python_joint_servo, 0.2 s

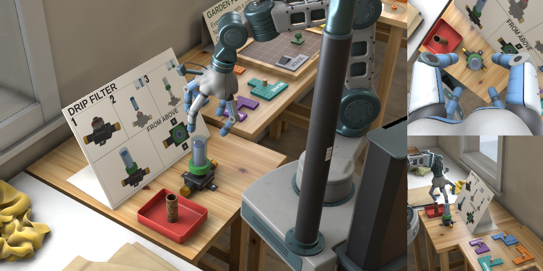R joints 62 -120 0 111 0 56 129, 339 171 221, 12 20 -97, 33 -93 -15, 100, tips 0 -60 157, 59 0 157, 0 59 157, -59 0 158. Torso joints 591. Base. Camera -688 839 1099, 67 -43 -61, -54 -84 0
arm.servo_j([1.090, -2.091, 0.001, 1.937, -0.004, 0.970, 2.245])
arm.gripper.move(0.100)
arm.move_thumb(0.000, -0.060, 0.157)
arm.move_index(0.059, 0.000, 0.157)
arm.move_middle(0.000, 0.059, 0.157)
arm.move_ring(-0.059, 0.000, 0.158)
torso.move(0.591)
base.move(0.000, 0.000, 0.000)

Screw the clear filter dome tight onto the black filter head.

arm.servo_j([1.124, -2.104, -0.153, 2.104, -0.021, 0.817, 2.075])
arm.move_index(0.060, 0.000, 0.157)
arm.move_ring(-0.060, 0.000, 0.157)
